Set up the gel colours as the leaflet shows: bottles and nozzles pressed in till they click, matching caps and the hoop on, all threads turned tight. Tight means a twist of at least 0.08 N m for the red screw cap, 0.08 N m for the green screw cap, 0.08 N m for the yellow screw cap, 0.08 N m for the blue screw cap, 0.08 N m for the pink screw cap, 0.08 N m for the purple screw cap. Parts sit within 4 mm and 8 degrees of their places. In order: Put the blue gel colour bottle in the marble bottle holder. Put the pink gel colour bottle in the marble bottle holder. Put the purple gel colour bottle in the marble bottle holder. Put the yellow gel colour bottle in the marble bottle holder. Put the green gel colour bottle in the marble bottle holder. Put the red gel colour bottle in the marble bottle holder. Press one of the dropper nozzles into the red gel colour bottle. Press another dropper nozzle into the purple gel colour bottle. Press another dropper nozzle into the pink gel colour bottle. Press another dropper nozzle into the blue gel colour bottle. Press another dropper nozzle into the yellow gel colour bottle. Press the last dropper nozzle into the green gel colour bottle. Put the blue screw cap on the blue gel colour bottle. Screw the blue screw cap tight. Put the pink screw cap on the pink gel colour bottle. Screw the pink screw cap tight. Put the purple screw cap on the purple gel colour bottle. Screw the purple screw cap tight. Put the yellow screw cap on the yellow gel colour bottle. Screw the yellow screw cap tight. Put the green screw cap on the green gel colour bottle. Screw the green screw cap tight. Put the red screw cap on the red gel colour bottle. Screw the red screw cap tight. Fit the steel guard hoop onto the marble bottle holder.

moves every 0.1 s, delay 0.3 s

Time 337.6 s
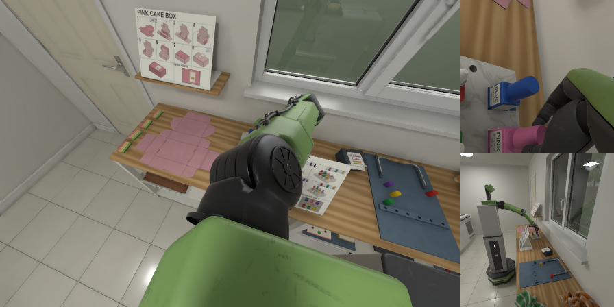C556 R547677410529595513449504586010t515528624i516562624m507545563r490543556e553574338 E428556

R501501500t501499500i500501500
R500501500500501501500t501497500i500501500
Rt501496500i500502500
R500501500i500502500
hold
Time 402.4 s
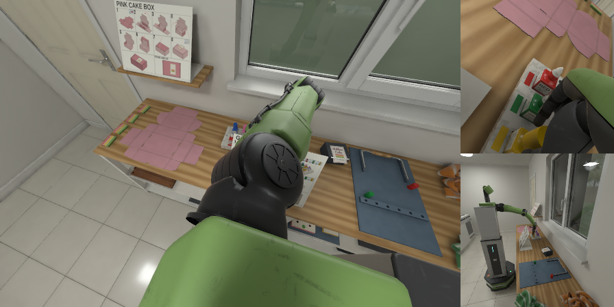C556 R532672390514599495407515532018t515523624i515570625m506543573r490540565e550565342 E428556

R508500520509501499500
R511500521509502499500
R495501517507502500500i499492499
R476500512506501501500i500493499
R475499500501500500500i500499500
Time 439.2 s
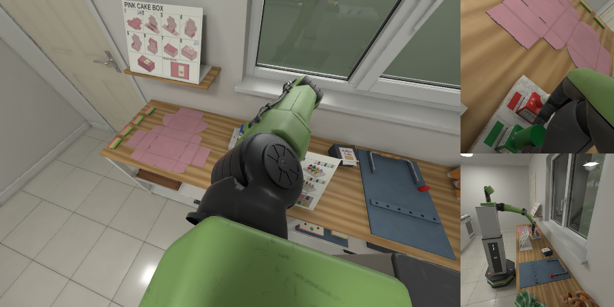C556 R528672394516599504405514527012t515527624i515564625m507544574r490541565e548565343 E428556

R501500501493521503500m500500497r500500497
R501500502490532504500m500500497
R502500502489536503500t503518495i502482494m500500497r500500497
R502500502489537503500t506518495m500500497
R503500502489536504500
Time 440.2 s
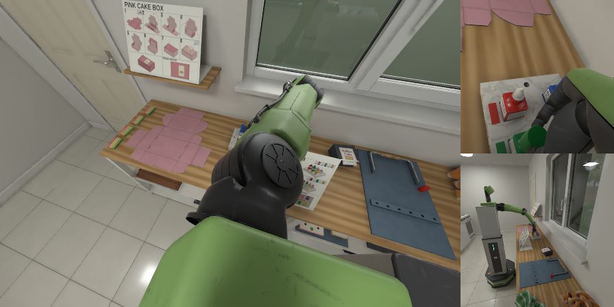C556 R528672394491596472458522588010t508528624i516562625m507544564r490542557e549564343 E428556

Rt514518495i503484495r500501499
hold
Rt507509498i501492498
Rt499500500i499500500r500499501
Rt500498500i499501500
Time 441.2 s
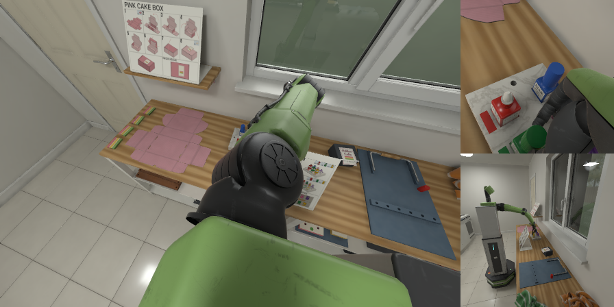C556 R528672394485594470470524592015t509525624i515566626m507545562r490542557e549564343 E428556

Rt504500501i500502501m499499507r500499506
Rm499500505r500499504
Ri500499500m500500502r500500503
Rm500500502
R500496500499497500500
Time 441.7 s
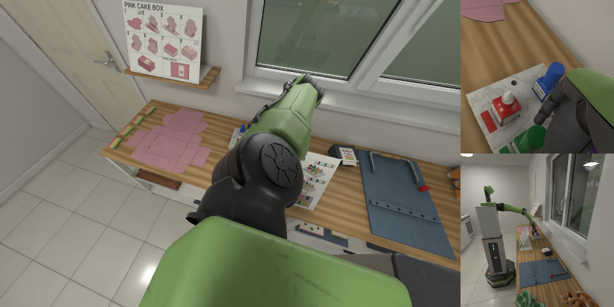C556 R528672394485594470470524592021t514522625i515572626m506543572r490540564e549564343 E428556

R500491500497491500500
R499484500496485501500
R499479500495480502500
R501477501497477503500t500498500i499503500
R506478501499476503500
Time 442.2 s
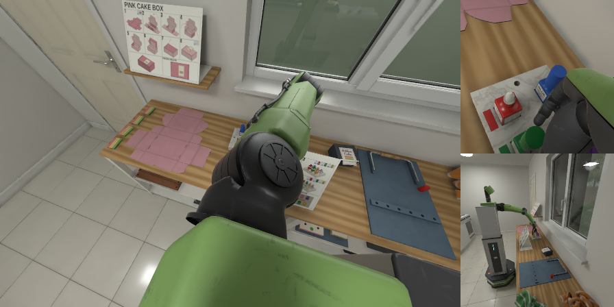C556 R528669394488593466459527587020t515522625i515572625m506543574r490540566e547562344 E428556

R509483502502479503500t500498500i500502500
R509491502504485502500
R507498501504491501500
hold
R501501500501499500500
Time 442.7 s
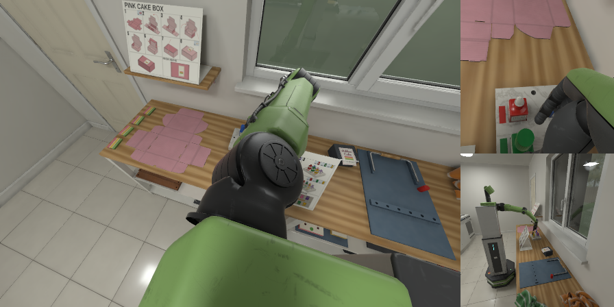C556 R532660395498593464430524567024t515520625i515574625m506543574r490540566e546561345 E428556

hold
hold
B499500500
B495500500
B489500500
B483500500
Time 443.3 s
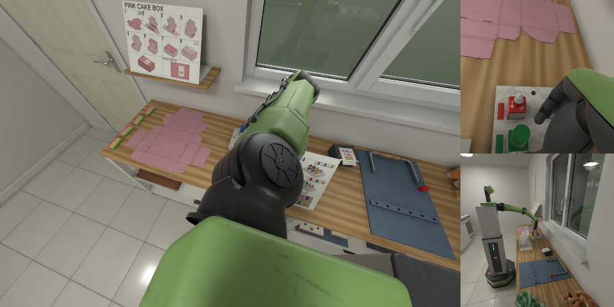C556 R532660395499594466427523565024t515520625i515574625m506543574r490540566e547562345 E428556

B478500500
B472500501
B466500501
B461500501
B456500501
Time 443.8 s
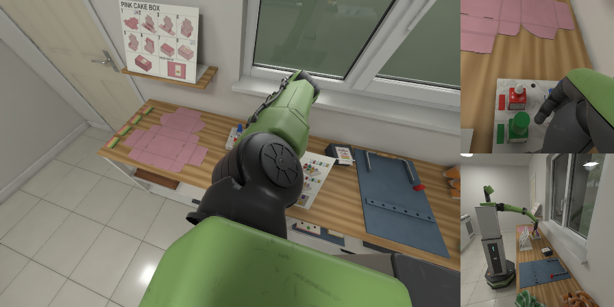C556 R533660395499594466427523565024t515520625i515574625m506543574r490540566e548562345 E428556

B451500501
B446500501
B442500501
B439500501
B436500501
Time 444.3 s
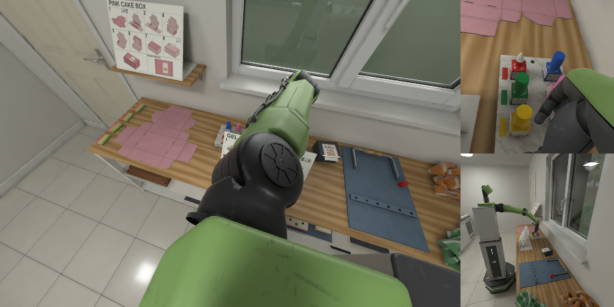C556 R533660395499594466427523565024t515520625i515574625m506543574r490540566e550562344 E428556

B432500501
B429500501
B427500501
B425500501
B424500501
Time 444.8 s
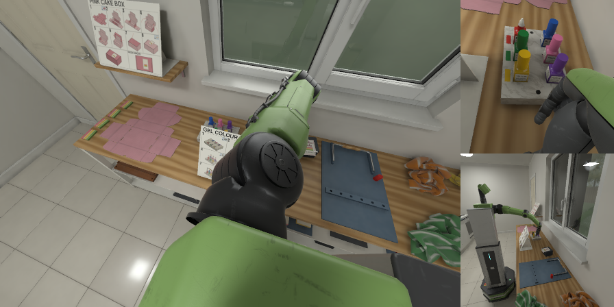C556 R533660395499594466427523565024t515520625i515574625m506543574r490540566e550562344 E428556

B423500501
B422500501
B422500501
B422500501
B423500501
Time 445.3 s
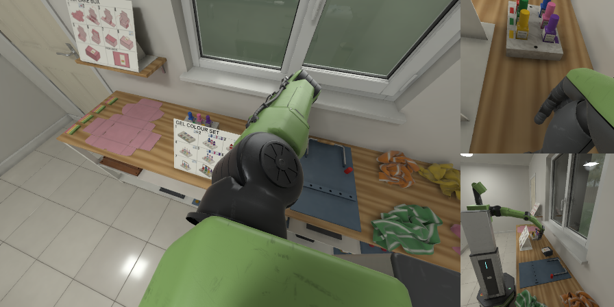C556 R532660395499594466427523565024t515520625i515574625m506543574r490540566e550562344 E428556

B424500501
B426500501
B428500501
B431500501
B433500501
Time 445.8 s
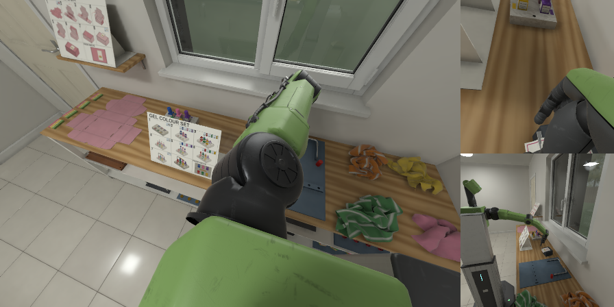C556 R532660395499594466427523565024t515520625i515574625m506543574r490540566e550562344 E428556

B437500501
B440500501
B445500501
B449500501
B453500501
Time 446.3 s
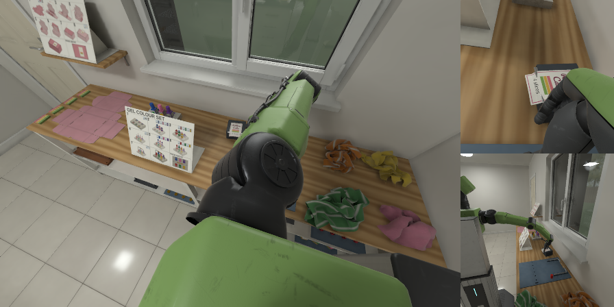C556 R532660395499594466427522565024t515520625i515574625m506543574r490540566e549562344 E428556

B458500501
B464500501
B469500500
B474500500
B480500500
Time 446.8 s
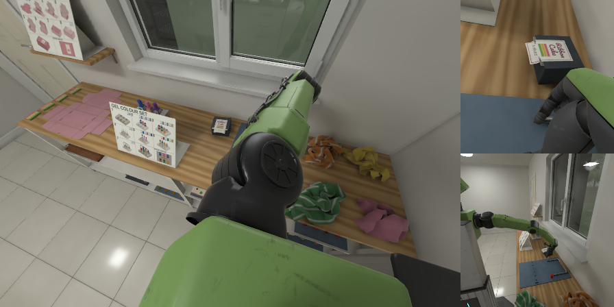C556 R532660395499594466427522565024t515520625i515574625m506543574r490540566e547562345 E428556

B486500500
B492500500
hold
hold
hold
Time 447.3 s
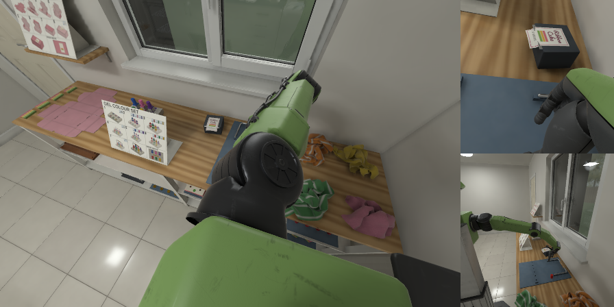C556 R532660395499594466427522565024t515520625i515574625m506543574r490540566e546562345 E428556

hold
hold
R506503498503496500500
R513507496507491500500
R519511494510486501500
